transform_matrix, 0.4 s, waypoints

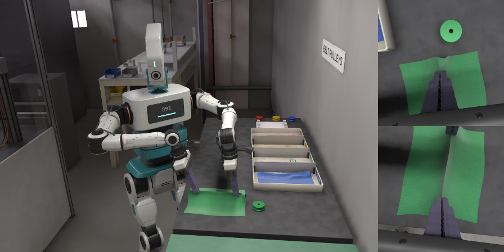R 518 -64 53, 22 26 -94, 77 -64 0, 2. L 629 67 52, 9 10 -99, 76 -64 0, 2. Base. Camera 1644 -703 844, -82 45 -36, 50 86 -5
right matrix: 0.603 0.767 0.219 0.518 0.721 -0.641 0.261 -0.064 0.341 0.001 -0.940 0.053; gripper: 0.002
left matrix: 0.638 0.765 0.091 0.629 0.758 -0.644 0.101 0.067 0.136 0.005 -0.991 0.052; gripper: 0.002
base: 0.000 0.000 0.000

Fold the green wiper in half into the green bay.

right matrix: 0.612 0.757 0.228 0.514 0.709 -0.653 0.265 -0.060 0.350 0.000 -0.937 0.107; gripper: 0.005
left matrix: 0.646 0.752 0.126 0.627 0.748 -0.658 0.089 0.070 0.150 0.037 -0.988 0.107; gripper: 0.004
